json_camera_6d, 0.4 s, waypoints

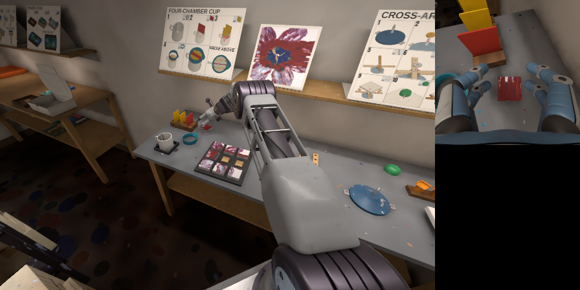R -83 -154 1055, -56 25 79, 62 -50 60, 64, tips 18 -40 147, 18 40 146, -18 40 147, -18 -40 146. Base. Head -20 40. Camera 625, 0 -77 -64
{"arm": {"position": [-0.083, -0.154, 1.055], "rotation": [-0.543, -0.831, -0.124, 0.623, -0.497, 0.605], "gripper": 0.064, "thumb": [0.018, -0.040, 0.147], "index": [0.018, 0.040, 0.146], "middle": [-0.018, 0.040, 0.147], "ring": [-0.018, -0.040, 0.146]}, "base": [0.000, 0.000, 0.000], "head": [-0.353, 0.699]}

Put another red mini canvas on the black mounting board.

{"arm": {"position": [-0.078, -0.133, 1.076], "rotation": [-0.544, -0.830, -0.125, 0.620, -0.498, 0.606], "gripper": 0.064, "thumb": [0.018, -0.039, 0.147], "index": [0.018, 0.039, 0.146], "middle": [-0.018, 0.040, 0.147], "ring": [-0.018, -0.039, 0.146]}, "base": [0.000, 0.000, 0.000], "head": [-0.353, 0.699]}
